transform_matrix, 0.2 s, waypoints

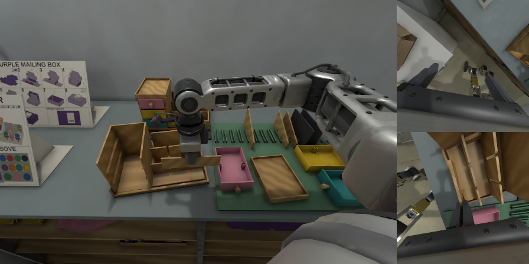R 393 -177 963, 0 -1 -100, 90 -44 0, 4. L 401 340 1158, 0 0 -100, 0 -100 0, 110. Base. Head -30 41. Camera 114 -41 1342, 65 -37 -66, -49 -87 0
right matrix: 0.444 0.896 0.001 0.393 0.896 -0.444 -0.007 -0.177 -0.006 0.004 -1.000 0.963; gripper: 0.004
left matrix: 1.000 0.001 0.000 0.401 0.001 -1.000 0.000 0.340 0.000 0.000 -1.000 1.158; gripper: 0.110
base: 0.000 0.000 0.000
head: -0.517 0.718

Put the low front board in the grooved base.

right matrix: 0.346 0.938 0.003 0.398 0.938 -0.346 -0.001 -0.143 0.000 0.003 -1.000 0.917; gripper: 0.000
left matrix: 1.000 0.001 0.000 0.401 0.001 -1.000 0.000 0.339 0.000 0.000 -1.000 1.158
base: 0.000 0.000 -0.001
